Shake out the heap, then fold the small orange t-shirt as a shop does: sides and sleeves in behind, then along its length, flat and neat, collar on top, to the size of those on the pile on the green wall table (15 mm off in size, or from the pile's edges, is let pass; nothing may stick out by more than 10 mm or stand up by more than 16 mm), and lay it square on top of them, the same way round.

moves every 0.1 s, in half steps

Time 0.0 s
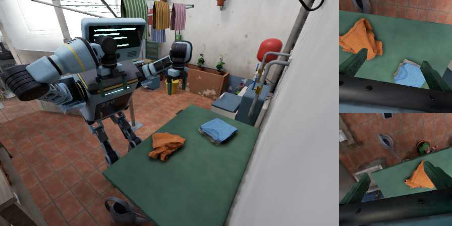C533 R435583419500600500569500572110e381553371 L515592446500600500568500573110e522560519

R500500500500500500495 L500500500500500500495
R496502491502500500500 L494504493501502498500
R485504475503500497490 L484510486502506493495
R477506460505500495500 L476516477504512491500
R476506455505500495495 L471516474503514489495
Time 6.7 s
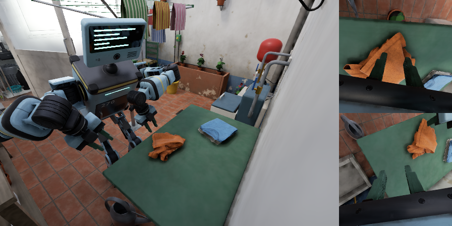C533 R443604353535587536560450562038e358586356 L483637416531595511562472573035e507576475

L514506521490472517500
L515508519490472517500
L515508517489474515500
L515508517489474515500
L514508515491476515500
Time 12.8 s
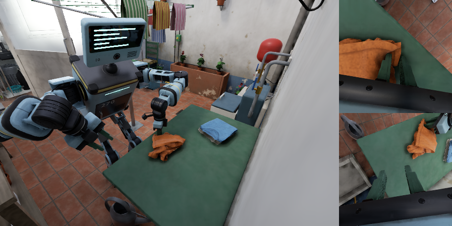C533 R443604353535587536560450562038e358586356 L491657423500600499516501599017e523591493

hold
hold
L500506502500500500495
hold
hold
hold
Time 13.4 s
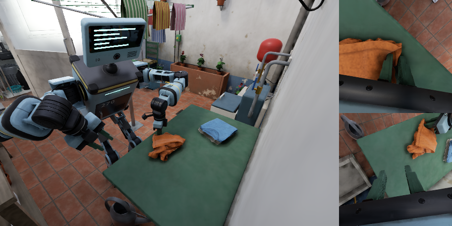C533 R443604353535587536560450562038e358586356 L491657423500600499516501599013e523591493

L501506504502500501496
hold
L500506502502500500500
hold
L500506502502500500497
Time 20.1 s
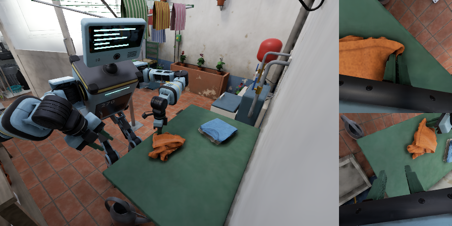C533 R443604353535587536560450562038e358586356 L491654424501600498512502599003e524590494

L506466500495490497500
L506460499495490497500
L508458500495488497500
L511454501495486495500
L512452499495486495500
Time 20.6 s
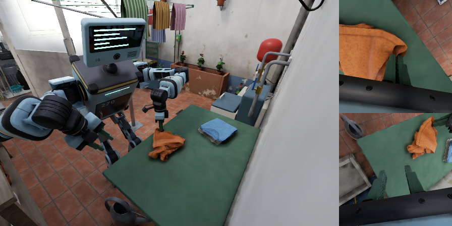C533 R443604353535587536560450562038e358586356 L493644424505600494503506600003e524585496

L515448496493486496500
L518450497493486496500
L520448497493486496500
L520448497495486495500e496470509
L522450496495486495500e495464512
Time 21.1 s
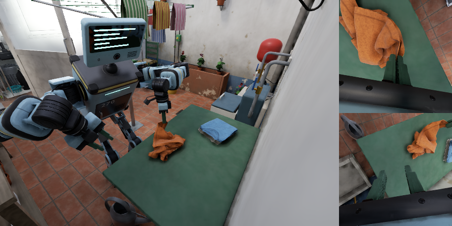C533 R443604353535587536560450562038e358586356 L499629423510599488489513599003e524578500

L523452494493486496500e497474511
L525452494493486496500e497476511
L523456494495488495500e496478507
L523460494495490495500
L521464495495490495500
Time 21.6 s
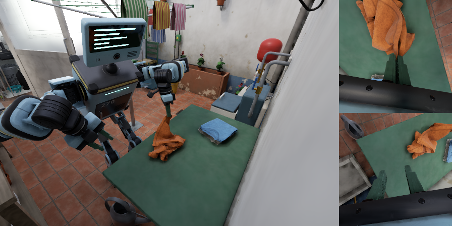C533 R443604353535587536560450562038e358586356 L505617422516597484478519596003e523571502

L521466495495490497500
L517472496497492497500
L510486498
hold
L500500500
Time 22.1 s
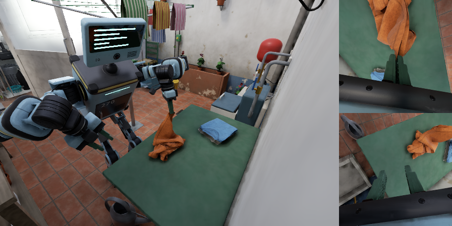C533 R443604353535587536560450562038e358586356 L508613421518597483474521594003e522569502

hold
L500500500498500500500
hold
hold
L501490498498498499500
L502478493495496497500
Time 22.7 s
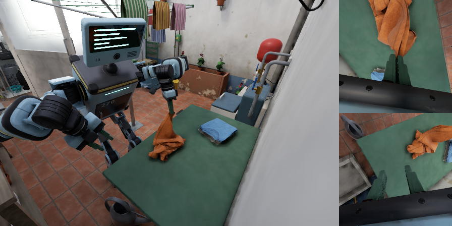C533 R443604353535587536560450562038e358586356 L508612421519597482474523594003e522569503

L502470491493494496500
L502466491491492496500
L504462491489492497500
L503460489489492497500
L503458489489492497500
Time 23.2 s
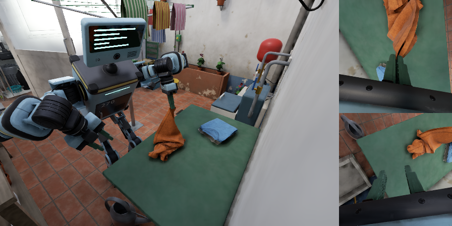C533 R443604353535587536560450562038e358586356 L509602418523594475469532589003e521565503

L503456487488492495500
L505452486486492495500
L505450486484490496500
L505450486484490494500
L505448486486490493500
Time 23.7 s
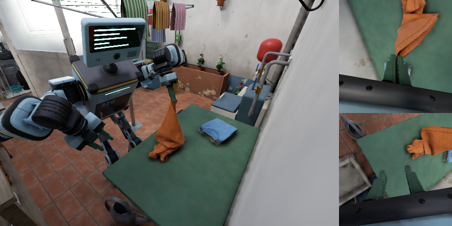C533 R443604353535587536560450562038e358586356 L510590415530589465463544582003e518560504

L505448486486490495500
L505446486484490494500e492490492
L507446486484490494500e492492492
L507448486486488495500
L505446486486488493500
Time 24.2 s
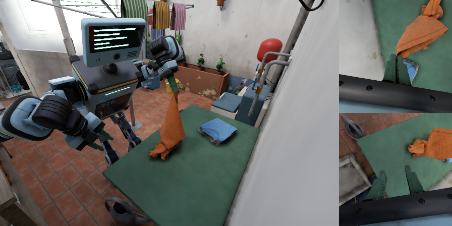C533 R443604353535587536560450562038e358586356 L512575411538582458458556571003e516556502

L502444485484490494500
L505448486484490494500e489490490
R500500500 L507450488486490495500e492498486
L505452486486492495500e490494486
L505452488486492495500
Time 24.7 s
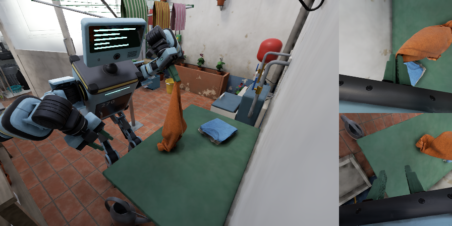C533 R443604353535587536560450562038e358586356 L513561407546574451455567559003e512553499

L503454489488492495500
L504458491488492495500
L504462491488492495500
L504464491489492497500e489494488
L502468491491494496500e492500486
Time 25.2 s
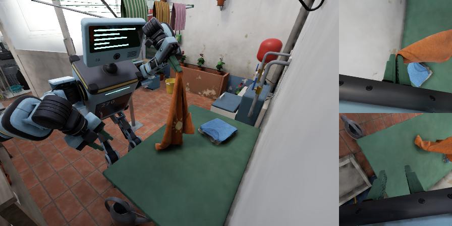C533 R443604353535587536560450562038e358586356 L514550405553566447454575548003e509550497

L502476493493494496500e495502487
L501484498
hold
hold
hold
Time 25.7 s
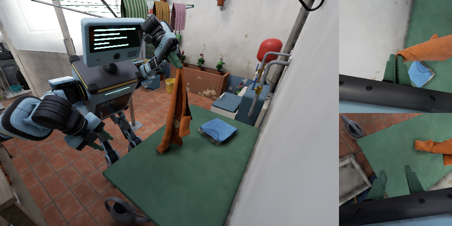C533 R443604353535587536560450562038e358586356 L514547404556564447454577544003e508550495

hold
hold
hold
hold
hold
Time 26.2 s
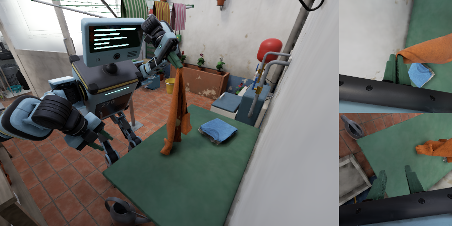C533 R443604353535587536560450562038e358586356 L514547404556564447454577544003e508550495

hold
hold
hold
hold
hold
